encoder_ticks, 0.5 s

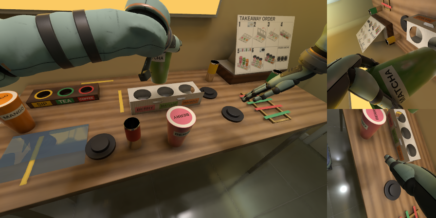R joints 56 127 -33 112 156 -95 12, 364 -425 199, -36 -22 -90, 77 48 -43, 25, tips 46 87 62, 23 121 81, 3 129 86. L joints 120 26 -72 82 66 -66 12, 613 -154 273, 87 11 -47, -13 99 1, 79, tips 13 7 104, 18 -84 106, 4 -84 106. Torso joints 164. Base. Head -17 31. Camera 202 -29 431, 68 -25 -69, -29 -96 7
2681,3495,1670,3327,3820,973,2180,25,46,87,62,23,121,81,3,129,86,3410,2345,1230,2985,2803,1295,2189,79,13,7,104,18,-84,106,4,-84,106,164,0,0,2048,1852,2400

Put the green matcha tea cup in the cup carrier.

2681,3497,1671,3329,3822,972,2181,25,46,87,63,23,121,81,3,129,86,3374,2233,1210,2800,2763,1487,2019,64,10,-10,107,17,-71,108,4,-74,106,163,0,0,2048,1852,2399
